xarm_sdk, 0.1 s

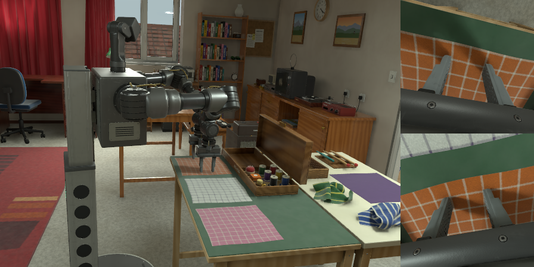R 474 -7 18, 0 0 -100, -99 17 0, 47. L 506 186 17, 0 0 -100, 99 -17 0, 48. Base. Camera -172 -1456 642, 37 89 -27, 93 -37 5
right.set_servo_cartesian([474.4, -6.6, 18.0, -180.0, 0.0, -99.7])
right.set_gripper_position(367)
left.set_servo_cartesian([506.1, 185.6, 17.1, -180.0, -0.1, 80.4])
left.set_gripper_position(371)
base.move(0.0, 0.0, 0.0)

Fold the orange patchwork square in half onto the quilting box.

right.set_servo_cartesian([474.5, -6.6, 15.2, -180.0, 0.0, -99.7])
left.set_servo_cartesian([506.3, 185.7, 14.3, -180.0, -0.1, 80.4])
